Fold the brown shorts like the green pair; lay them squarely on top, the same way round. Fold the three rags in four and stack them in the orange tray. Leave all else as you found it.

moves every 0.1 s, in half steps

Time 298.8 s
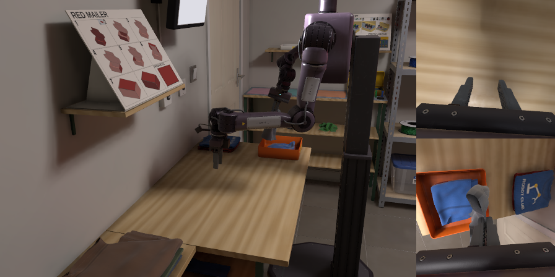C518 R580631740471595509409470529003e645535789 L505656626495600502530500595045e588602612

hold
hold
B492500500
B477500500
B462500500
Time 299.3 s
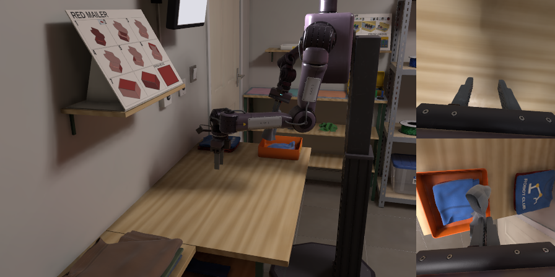C518 R583631739472595509409470529003e649535788 L508657625496600502530500595045e592602610

B456499500
B459499500
B471500500
B488500500
hold
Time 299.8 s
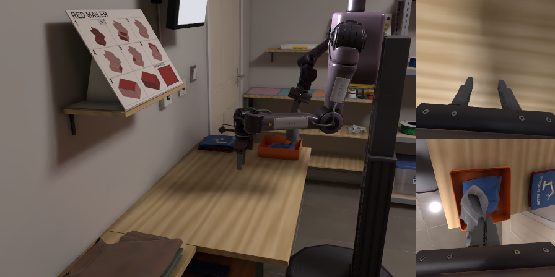C518 R604630733470595509410468528003e666535783 L529655619494600502530500595045e609602605

hold
hold
hold
hold
hold
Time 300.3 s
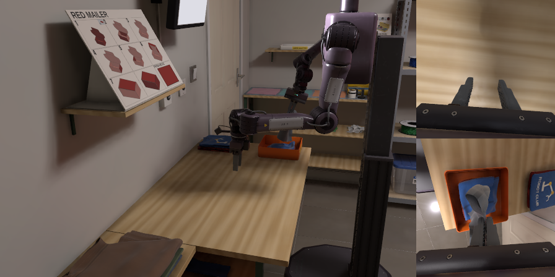C518 R601631734471595509409469528003e666535783 L526656619495600502530500595045e609602606

hold
hold
hold
hold
hold
